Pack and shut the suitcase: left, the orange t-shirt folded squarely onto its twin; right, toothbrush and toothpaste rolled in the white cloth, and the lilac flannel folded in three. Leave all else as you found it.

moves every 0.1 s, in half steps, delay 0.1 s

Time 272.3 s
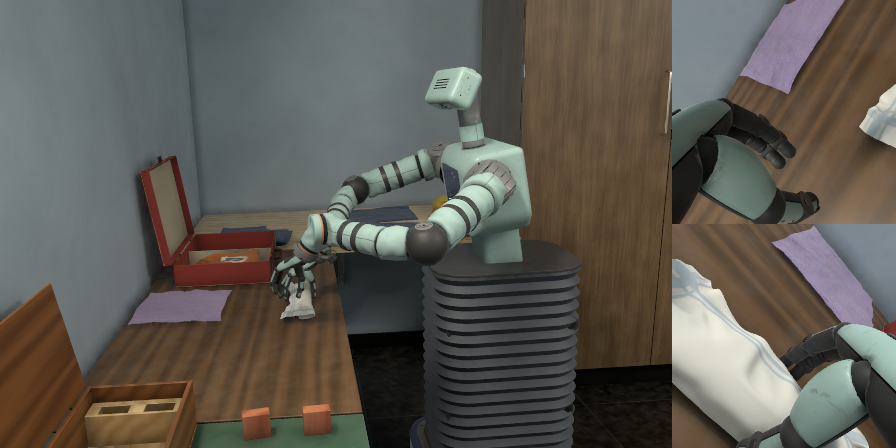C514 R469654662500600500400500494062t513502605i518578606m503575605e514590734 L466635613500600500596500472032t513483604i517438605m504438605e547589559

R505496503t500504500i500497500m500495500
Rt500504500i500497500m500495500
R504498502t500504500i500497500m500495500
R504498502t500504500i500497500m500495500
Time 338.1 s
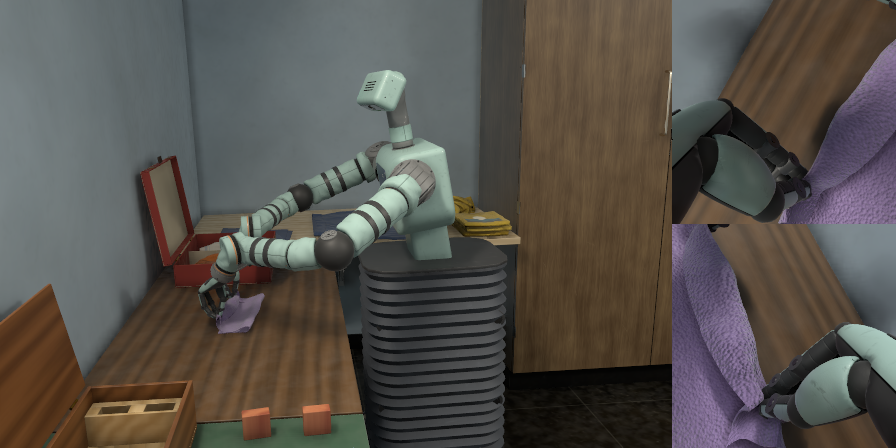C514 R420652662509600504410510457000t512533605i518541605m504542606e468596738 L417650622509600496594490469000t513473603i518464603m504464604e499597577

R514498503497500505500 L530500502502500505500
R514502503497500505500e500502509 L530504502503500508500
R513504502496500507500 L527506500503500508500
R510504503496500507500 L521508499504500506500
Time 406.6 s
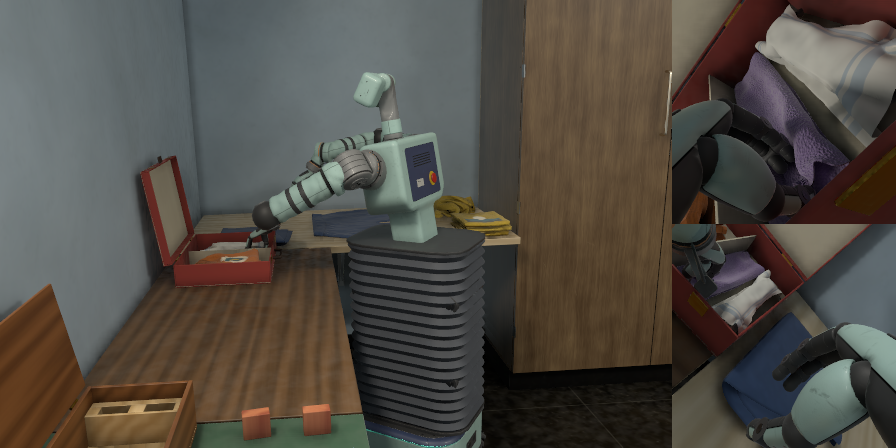C514 R463615827500600500401500486036t513515605i517564606m503564605e546563874 L424655779497600496600503505021t513477605i517443605m504444605e444604707

Lt500495500i500504500m500505500
Lt499495500i500504500m500505500
Lt499495500i500505500m500505500
Lt500495500i500505500m500505500
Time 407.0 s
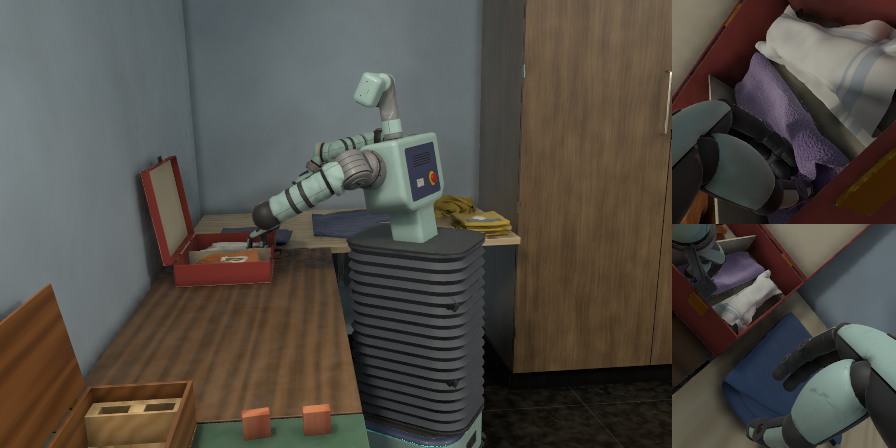C514 R463615827500600500401500486036t513515605i517564606m503564605e546563874 L424655779497600496600503505009t513471605i517448605m504451605e444604707

Lt500494500i500505500m500505500
Lt500494500i500505500m500506500
Lt500493499i500505500m500506499
Lt500493499i500505500m500506499
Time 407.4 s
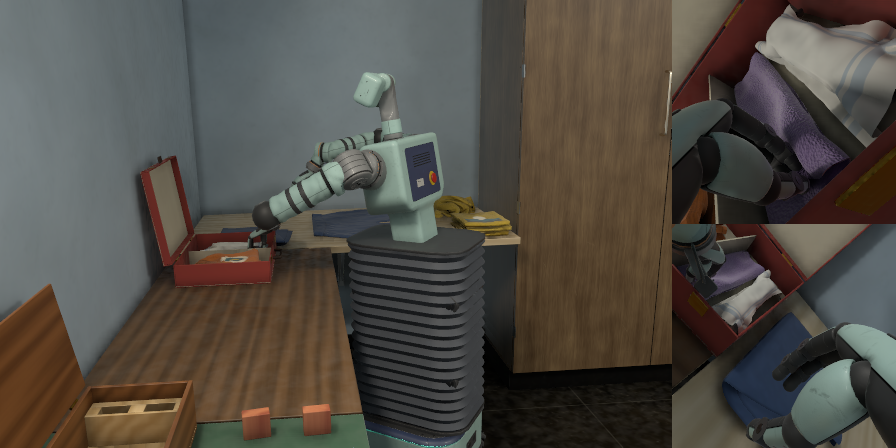C514 R463615827500600500401500486036t513515605i517564606m503564605e546563874 L424655779497600496600503505000t513466605i517454606m504456606e444604707

Lt500493499i500506499m500506499
Lt500494499i500507498
Lt501493498i500505499m500504498
Lt501483494i499509496m500508496
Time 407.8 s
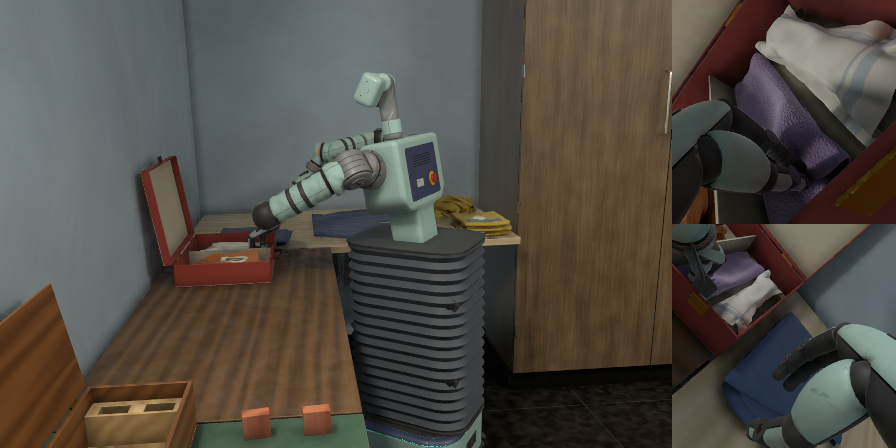C514 R463615827500600500401500486036t513515605i517564606m503564605e546563874 L424655779497600496600503505000t512466606i518458605m503458607e444603707

Lt502475490i498513494m501510494
Lt503474489i498514493m501511494
Lt504474489m502510495
hold
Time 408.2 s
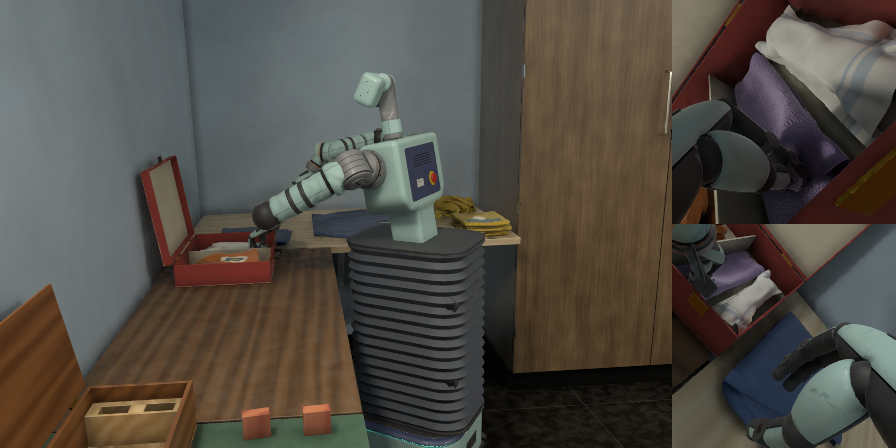C514 R463615827500600500401500486036t513515605i517564606m503564605e546563874 L424655779497600496600503505000t511463605i519461605m504459606e444604707

L503496499
hold
hold
L503498499
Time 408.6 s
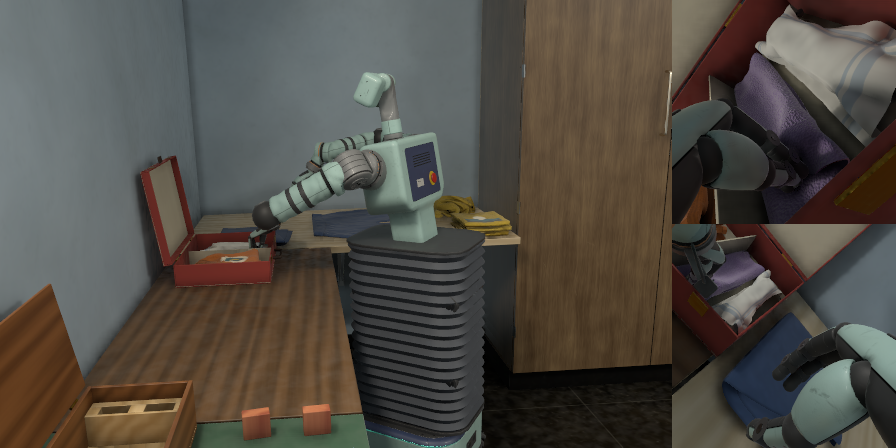C514 R463615827500600500401500486036t513515605i517564606m503564605e546563874 L424655779497600496600503505000t511460604i519461605m502461606e444604707

L504498500
hold
hold
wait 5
L502494496501500498500
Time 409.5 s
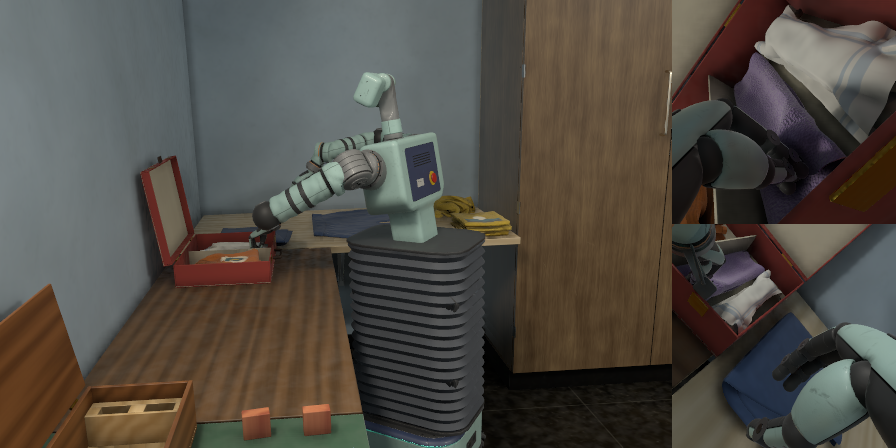C514 R463615827500600500401500486036t513515605i517564606m503564605e546563874 L425655779497600496600503505000t511457603i519460605m503463605e444604707

L503492495
L503490495500500496500
L503488495498500495500
L501486494498500495500
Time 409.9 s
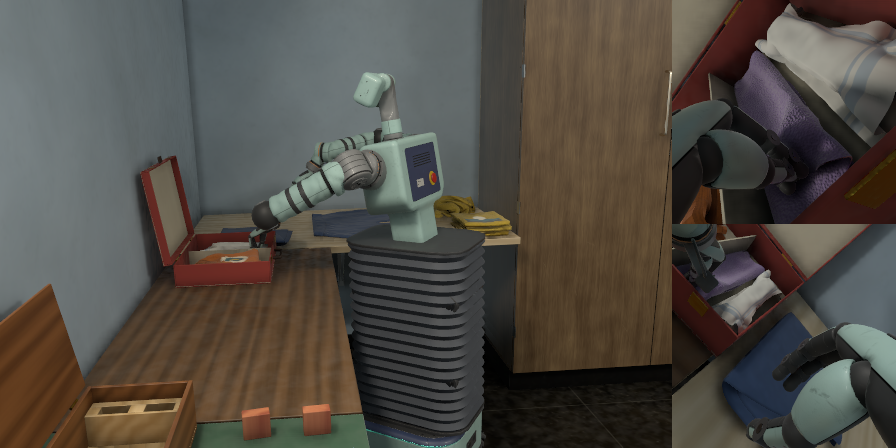C514 R463615827500600500401500486036t513515605i517564606m503564605e546563874 L425654778500600496600500505000t511457603i519460605m503463605e443603706

L501488494498500495500
L501490494500500496500
L502490496
L502494496501500498500
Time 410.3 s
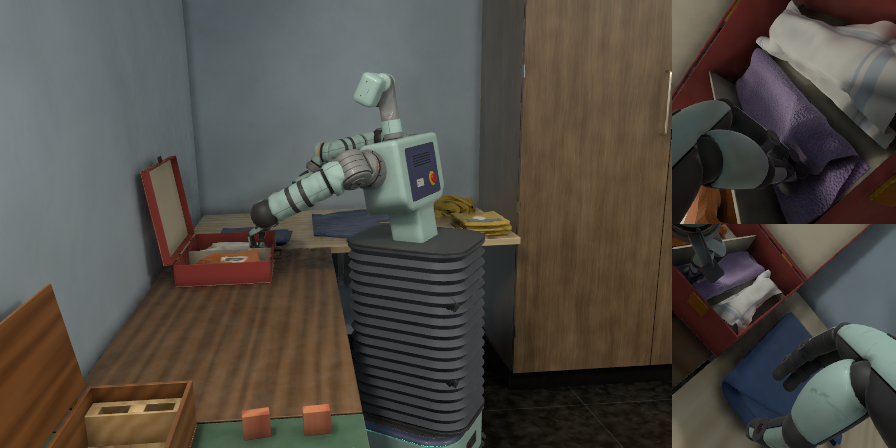C514 R463615827500600500401500486036t513515605i517564606m503564605e546563874 L425652777503600495600497505000t511457603i519460605m503463605e443602706

L503496499
hold
hold
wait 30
L503496495498500499500
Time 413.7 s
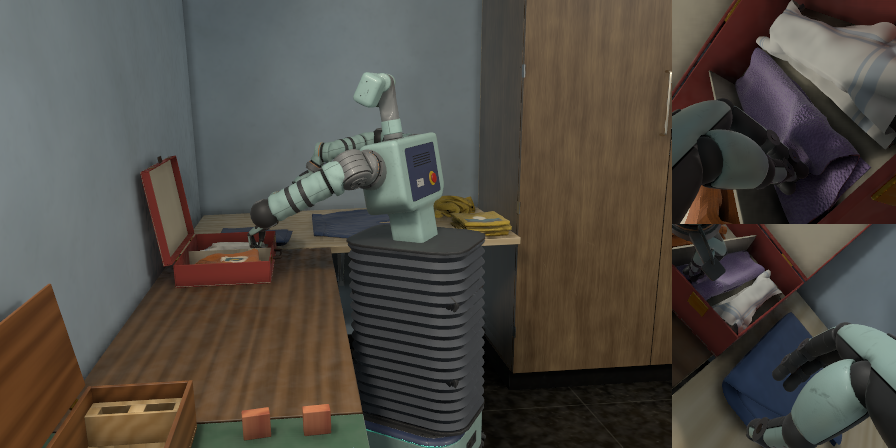C514 R463615827500600500401500486036t513515605i517564606m503564605e546563874 L425652777504600496600497505000t511457603i519460605m503463605e443602705

L504496491497500496500
L508498488497500496500
L511498488497500496500
L510500489498500495500
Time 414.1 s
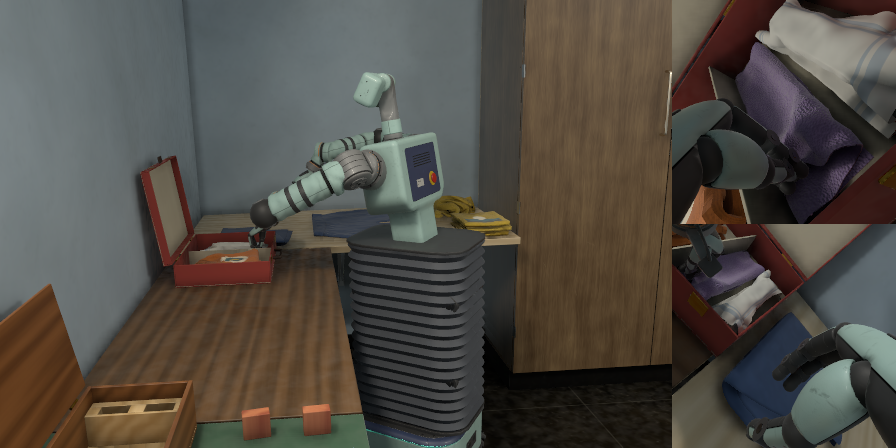C514 R463615827500600500401500486036t513515605i517564606m503564605e546563874 L426652776506600494600495505000t511457603i519460605m503463605e442601705

L509502491499500493500
L509504491t501505501i499498501m501496500
L507504495500498496500t500506501i500498501
Lt500506500m500496500
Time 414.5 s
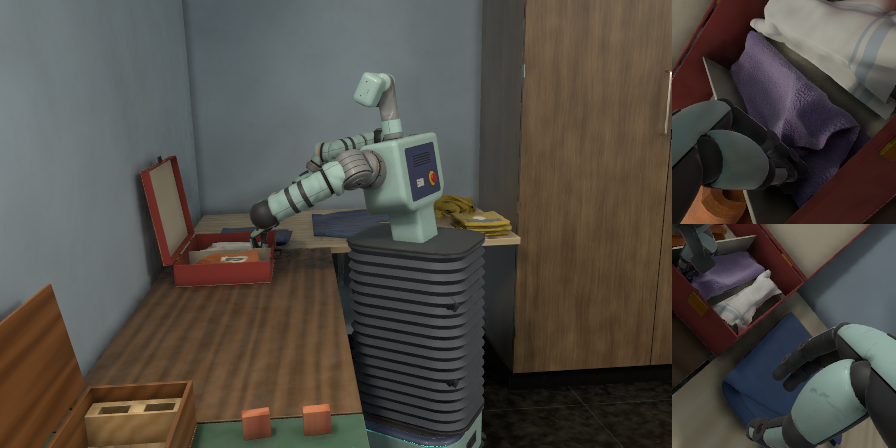C514 R463615827500600500401500486036t513515605i517564606m503564605e546563874 L428653774510599493599491505000t512458604i519458605m503461605e443602703

L503496499i501500500
Lt499505500
Lt499503500i500501500
Lt499502500m500498501
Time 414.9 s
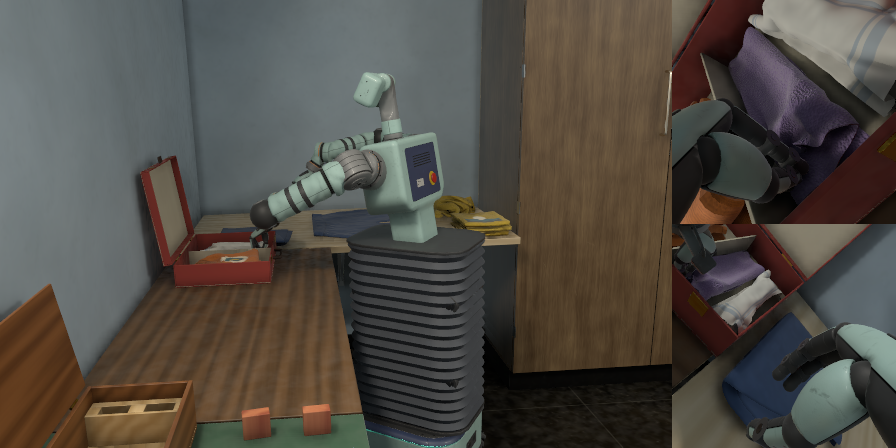C514 R463615827500600500401500486036t513515605i517564606m503564605e546563874 L428653774511599493599489506000t512460602i520458606m503461604e443602703

Li500501500m499498501
Lt499506501i501498501m499494502
L503498499502502501500t498513501i501491502m499488502
Lt498518501i501486502m499484503
Lt499515501i500487501m500489501
Lt501508501i499492500m501493500
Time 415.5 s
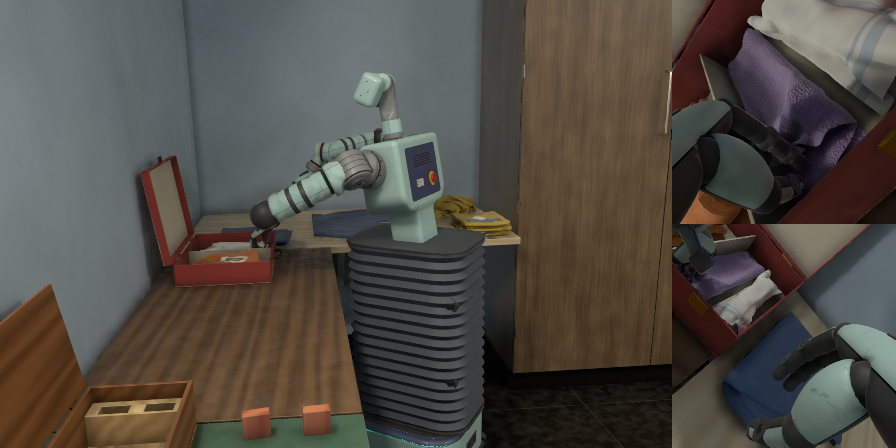C514 R463615827500600500401500486036t513515605i517564606m503564605e546563874 L429654774511599494599490505011t510472603i521449607m502448606e443602703

Li499497499
Li498500499
hold
Li499500499m500500499
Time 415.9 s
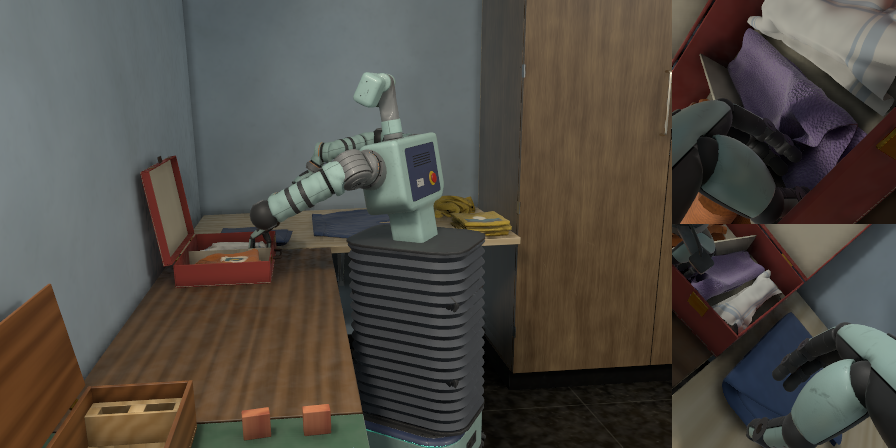C514 R463615827500600500401500486036t513515605i517564606m503564605e546563874 L429654774511599494599490505020t511477604i519445606m503444605e443602703

Lt501499500
Li499500499m500501499
Lt501499501
L501496498
L501488498
L500480500
L497474501500498500500
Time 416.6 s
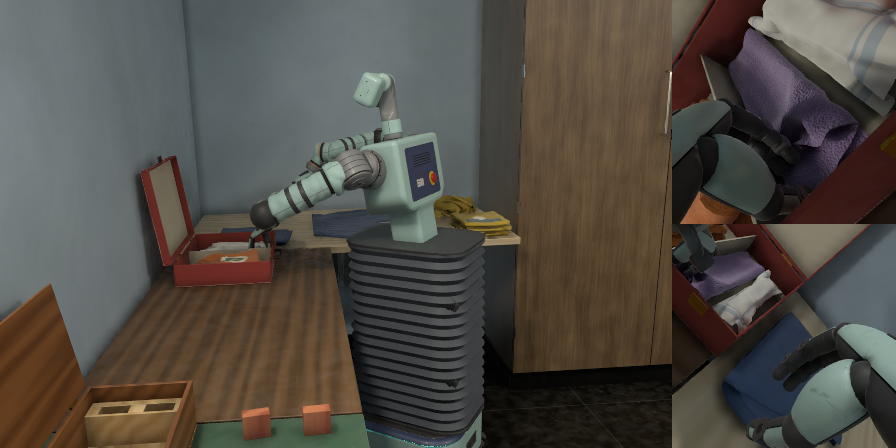C514 R463615827500600500401500486036t513515605i517564606m503564605e546563874 L428653774511599494599490505019t512477605i518445605m503445605e442602703

L495468502
L491466504502500501500
L488464505505500503500
L487466507505500503500
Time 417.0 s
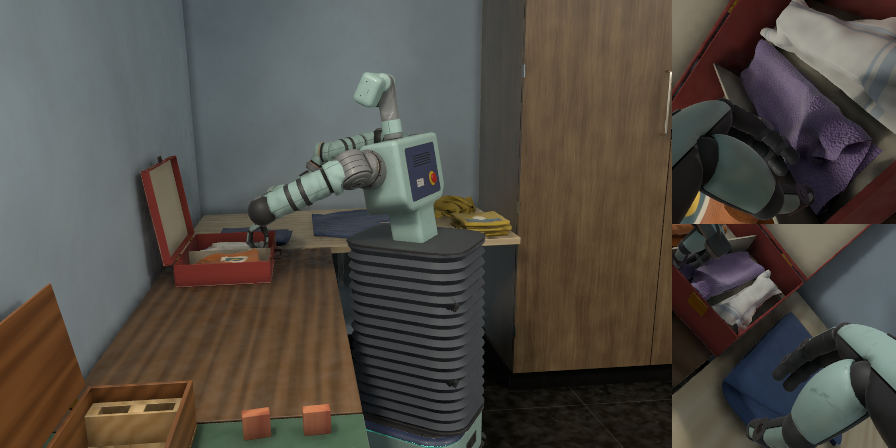C514 R463615827500600500401500486036t513515605i517564606m503564605e546563874 L427647775510599495599490506019t512476605i518445605m503445605e441598703

L487470509504500502500
L487476507504500502500
L491480504
L495488502502500501500
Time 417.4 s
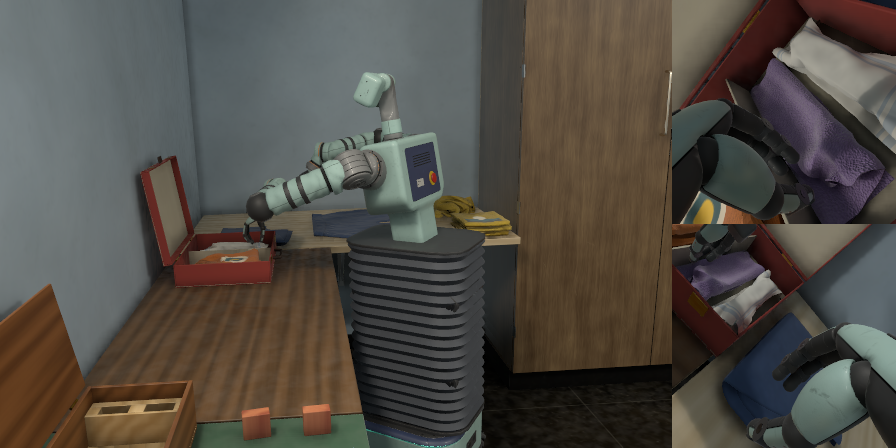C514 R463615827500600500401500486036t513515605i517564606m503564605e546563874 L423640777509600498599491506019t512476605i518445605m503445605e440595704

hold
hold
hold
L499502497499500502500t500506499i500495500m500495500
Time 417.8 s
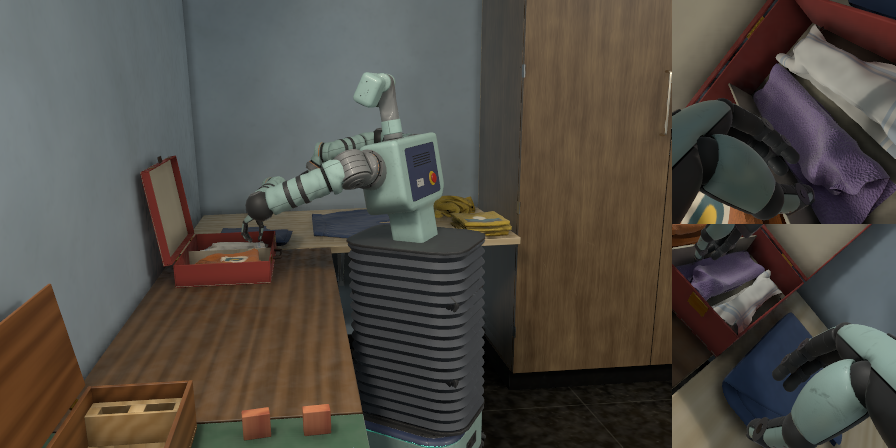C514 R463615827500600500401500486036t513515605i517564606m503564605e546563874 L423640777509600499599491505019t512476605i518445605m503445605e440595704

L495510497497500505500t500507499i500493500m500493500
L490516497498500508500
L487520495497500510500t500503500
L485522495497500510500
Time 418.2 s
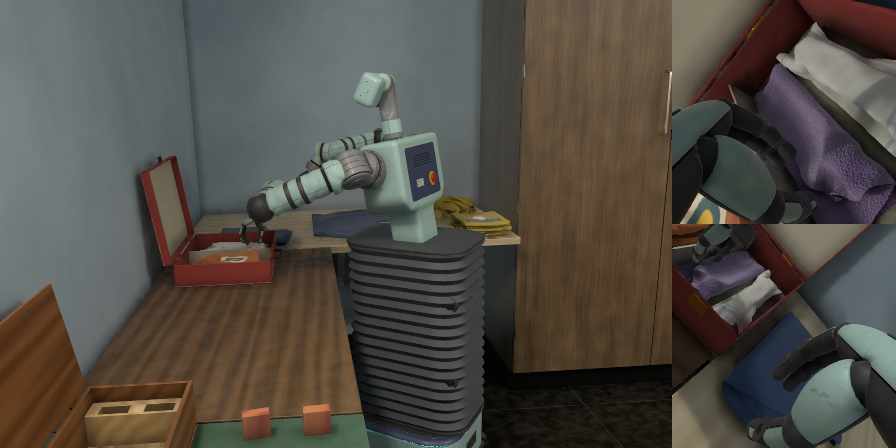C514 R463615827500600500401500486036t513515605i517564606m503564605e546563874 L420644777503600497600497506032t512483604i518438605m503438605e441597704

L485522495497502510500
L489516495497502510500
L493512496498500508500
L496510498
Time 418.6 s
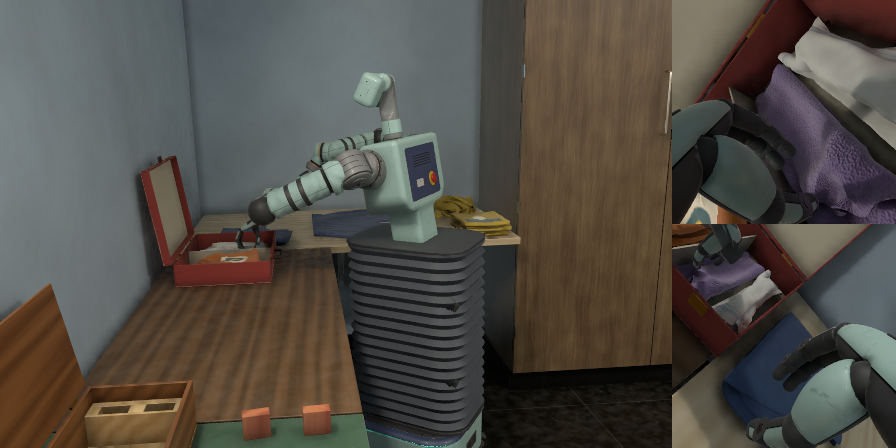C514 R463615827500600500401500486036t513515605i517564606m503564605e546563874 L417648776497600495600504505033t512483604i518438605m503438605e442599704

L501510498
L503512499
L503514499
L501516498
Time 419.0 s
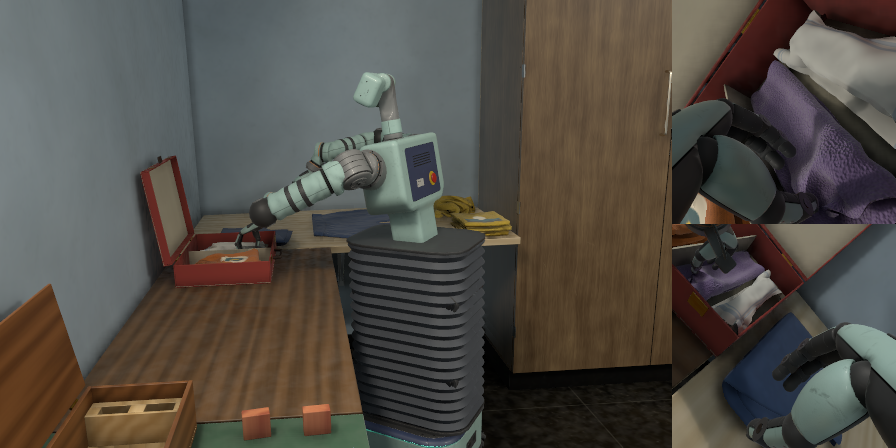C514 R463615827500600500401500486036t513515605i517564606m503564605e546563874 L417651776496600495600504505033t512483604i518438605m503438605e442600704

L501516498
L503512499
L503508499
L501504498
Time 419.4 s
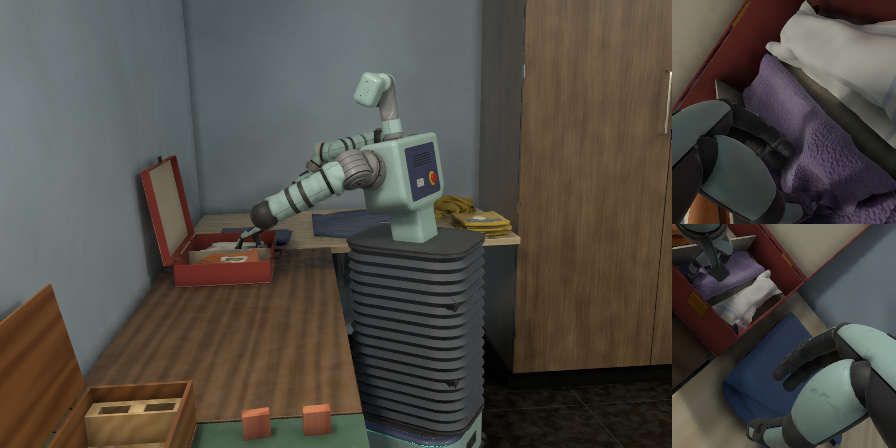C514 R463615827500600500401500486036t513515605i517564606m503564605e546563874 L417655776496600495600504505033t512483604i518438605m503438605e443602704

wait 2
L503496499t501497500i500502500m500502500
Lt501495500i500504500m500504500
Li500504500
Lt500496500i500504500m500504500
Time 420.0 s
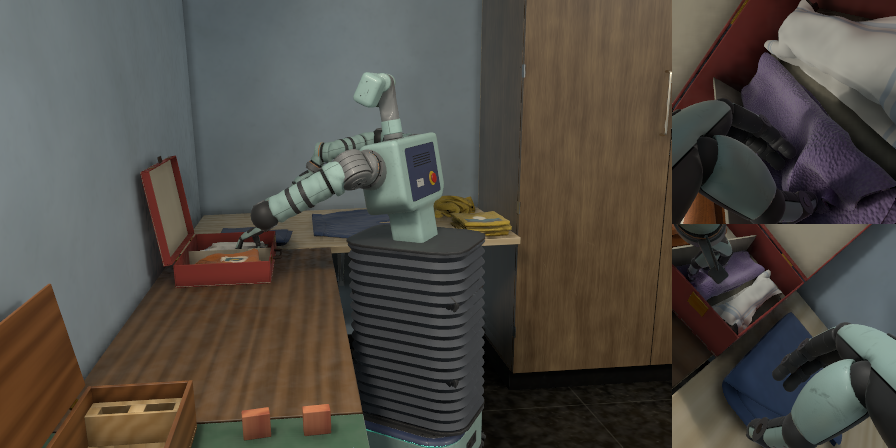C514 R463615827500600500401500486036t513515605i517564606m503564605e546563874 L416655776496600495600504505029t513481604i518439605m503440605e443603704

Lt500496500i500504500m500504500
Li500504500m500504500
Lt500496500i500504500m500504500
Li500504500m500504500
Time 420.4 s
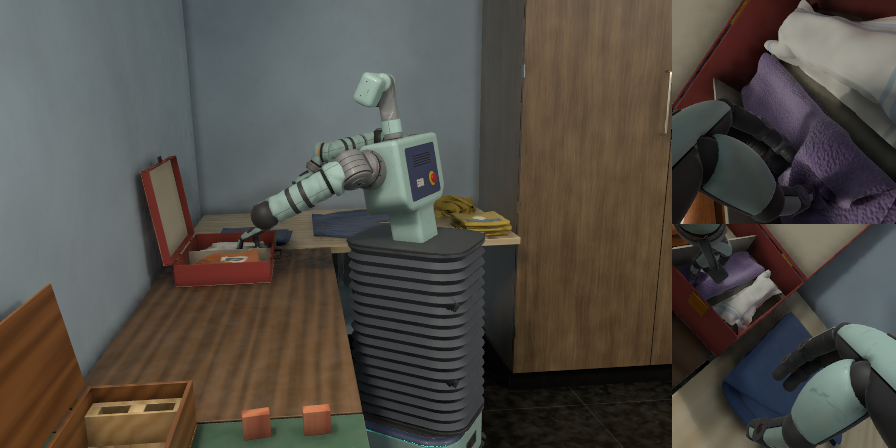C514 R463615827500600500401500486036t513515605i517564606m503564605e546563874 L417655776496600495600504505019t513476604i518445605m503445605e443603704

Lt500497500i500504500m500504500
Lt500496500i500505500m500504500
Lt500496500i500505500m500505500
Lt500496500i500505500m500505500
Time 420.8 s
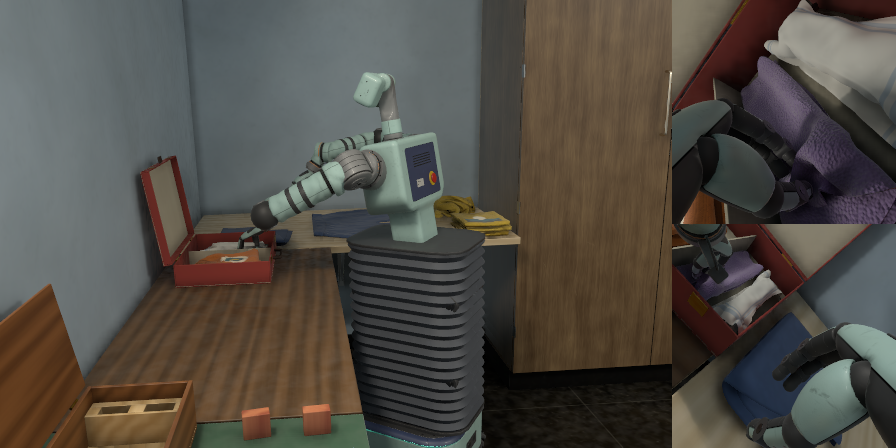C514 R463615827500600500401500486036t513515605i517564606m503564605e546563874 L417655776496600495600504505012t513473604i518449605m503449605e443603704

Lt500496500i500505500m500505500
Lt500496500i500505500m500505500
Lt500495500i500506500m500505500
Lt499495500i500506499m500506500
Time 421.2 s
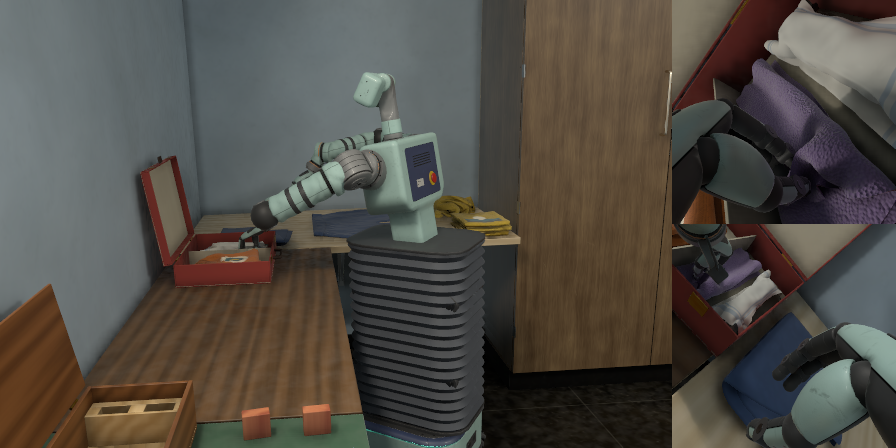C514 R463615827500600500401500486036t513515605i517564606m503564605e546563874 L416655776496600495600504505003t513470605i518454606m503454606e443603704

Lt499494499i500507498m500506499
Lt499492499m501506499
Lt501486495i499510496m501505497
L503498499501500498500t502475489i498517492m501508495
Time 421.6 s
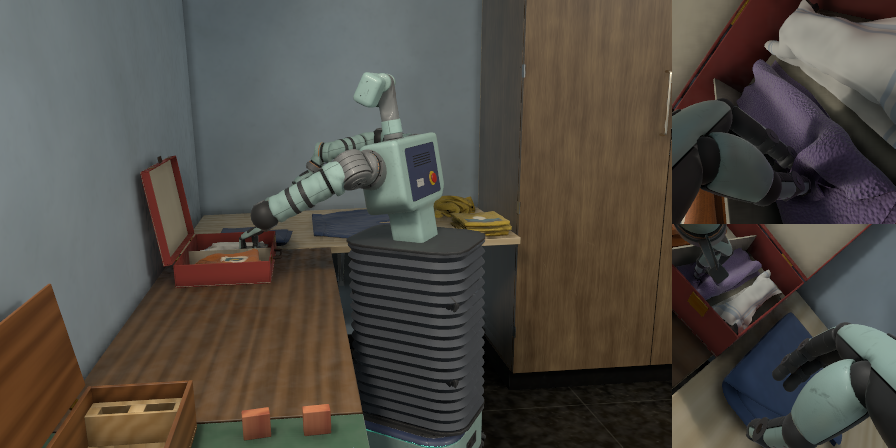C514 R463615827500600500401500486036t513515605i517564606m503564605e546563874 L416655776496600495600504505000t513469606i518456606m503458606e443603704

L503494499t504467482i497523488m501512492
L501490498501500498500m501511494
L500484500502500496500t504467483
L502480501503500495500
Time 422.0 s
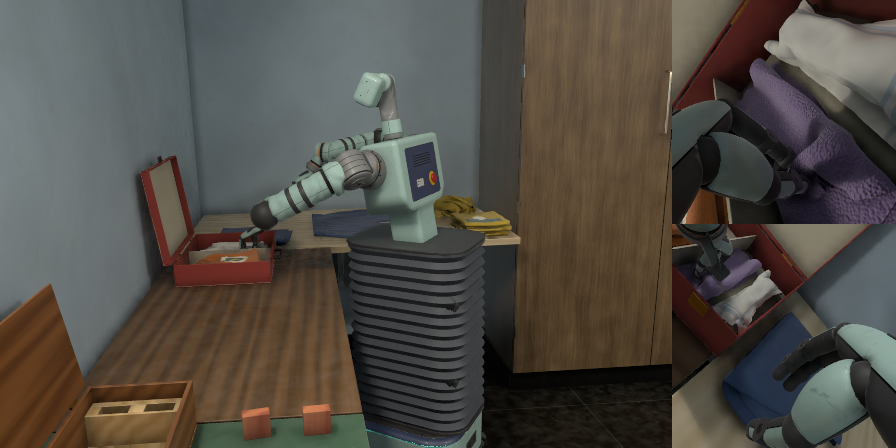C514 R463615827500600500401500486036t513515605i517564606m503564605e546563874 L417654776498600495600502505000t513468605i518456606m504459605e443602704

L502478501504500493500
L503476504504500493500
L504478504503500495500
L504480504504498496500
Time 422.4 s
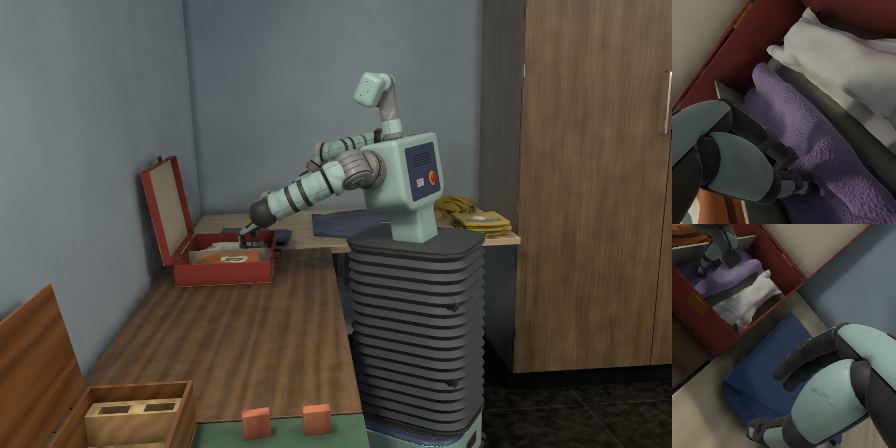C514 R463615827500600500401500486036t513515605i517564606m503564605e546563874 L417650777503600498600497505000t513468605i518456606m504459606e442600704

L503484504504498496500
L503488504502500496500
hold
L502494501
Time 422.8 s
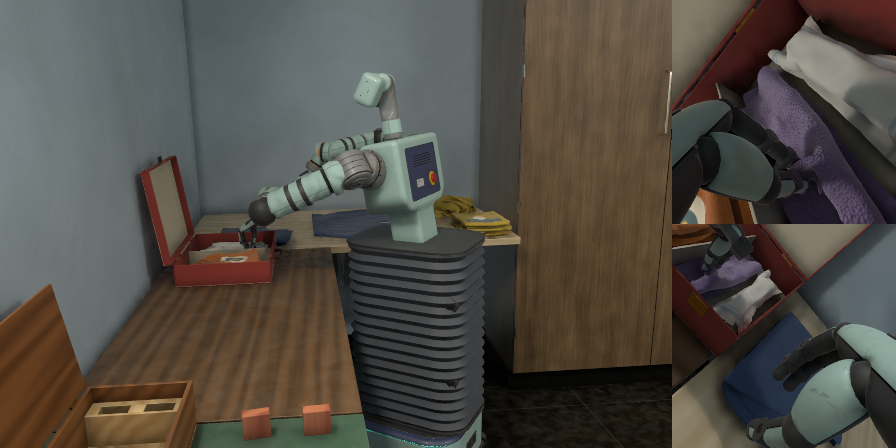C514 R463615827500600500401500486036t513515605i517564606m503564605e546563874 L417648778506600500600494505000t513468605i518456606m504459606e441599704

hold
hold
hold
L499500497
L495502497501500503500
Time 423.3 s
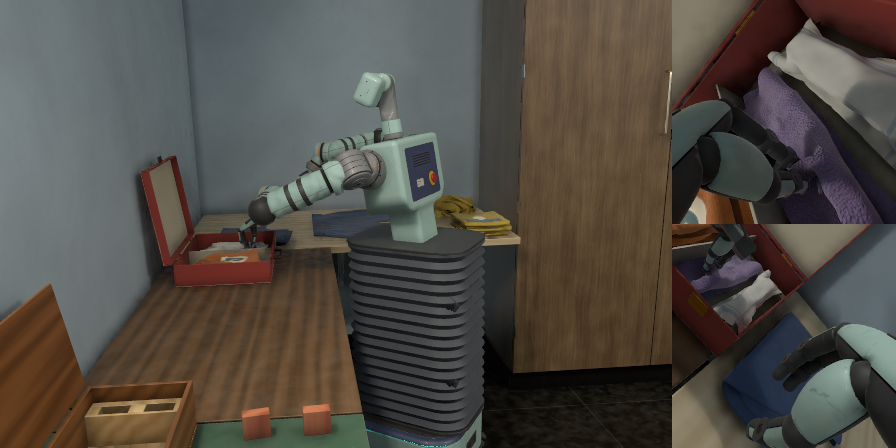C514 R463615827500600500401500486036t513515605i517564606m503564605e546563874 L417647778506600500600494505000t513468605i518456606m504459606e441599704

L492504498500500504500
L492508498499500506500
L491510496498500508500
L491512496496500507500
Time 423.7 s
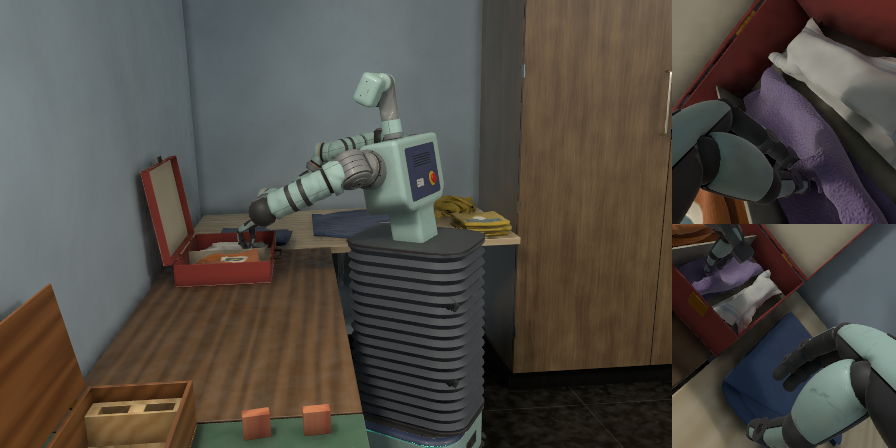C514 R463615827500600500401500486036t513515605i517564606m503564605e546563874 L415649778502600499600498505000t513468605i518456606m504459606e442600704

L492512494
L493512492498500504500
L496512491498500504500
L499512493496500503500
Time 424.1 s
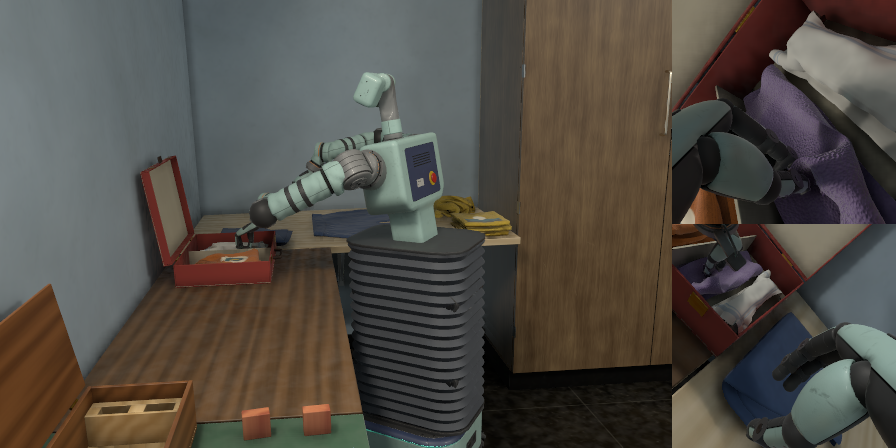C514 R463615827500600500401500486036t513515605i517564606m503564605e546563874 L413653776499600497600501505000t513468605i518456606m504459606e442601704

L501512494496500503500
L504510496
L504504497499500502500
hold
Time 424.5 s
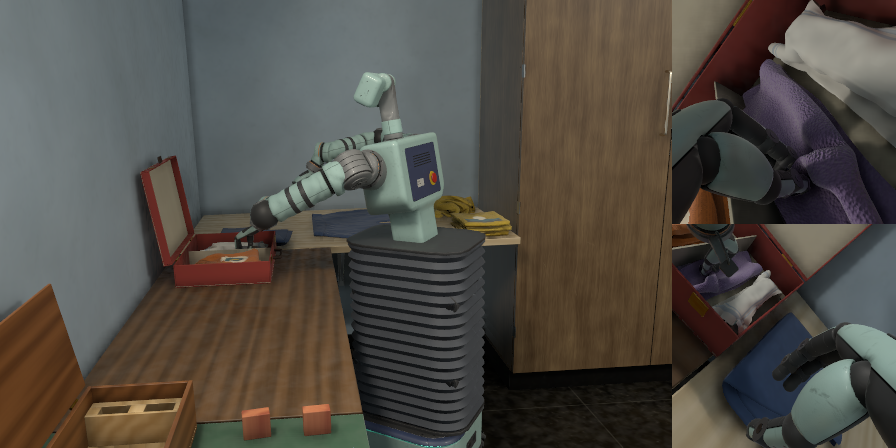C514 R463615827500600500401500486036t513515605i517564606m503564605e546563874 L413655775497600495600503505000t513468605i518456606m504459606e443602704

hold
L504500500500502500500t504468484i497523489
L509500500500504500500t502480490i499512494m500501497e498496504
L511500501500504500500t500504498i500491500m499483501
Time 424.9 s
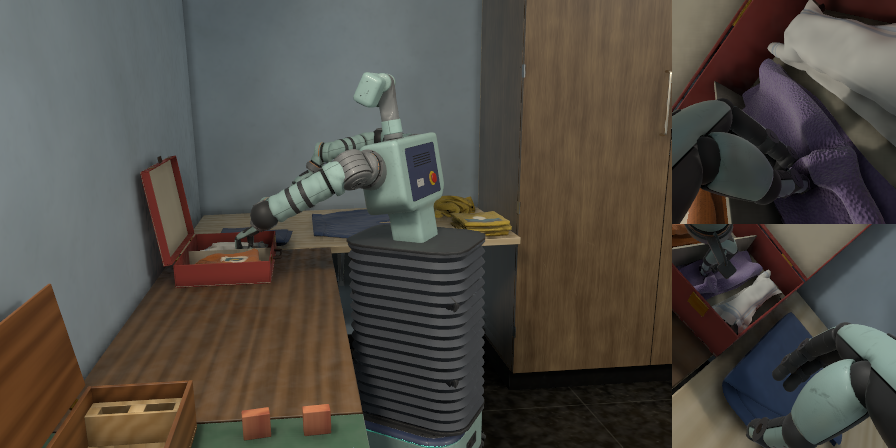C514 R463615827500600500401500486036t513515605i517564606m503564605e546563874 L413655775497600495600504504000t513468605i518456606m504459606e443602704

L510500498500504500500t499521499i500475500m499473501
L509500496500504500500t499525499i500475499m499477500
L509500496i498476498m500486499
L508498497500502500500t500510500i498483497m500493499
